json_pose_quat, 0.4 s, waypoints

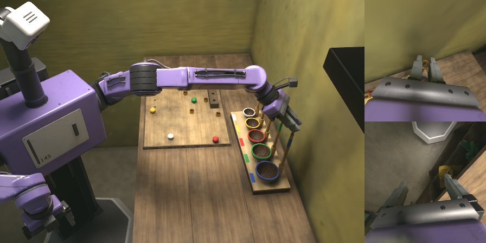R 355 -161 182, 0 0 -100, 0 100 0, 94. L 637 583 307, 71 29 -64, 38 -93 0, 20. Base. Camera 930 -194 1058, -52 49 -70, 68 73 0
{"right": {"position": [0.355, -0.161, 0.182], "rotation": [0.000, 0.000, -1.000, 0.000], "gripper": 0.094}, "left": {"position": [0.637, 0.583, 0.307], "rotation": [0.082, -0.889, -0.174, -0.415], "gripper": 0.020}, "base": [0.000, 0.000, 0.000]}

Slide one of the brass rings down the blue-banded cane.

{"left": {"position": [0.635, 0.582, 0.184], "gripper": 0.000}}
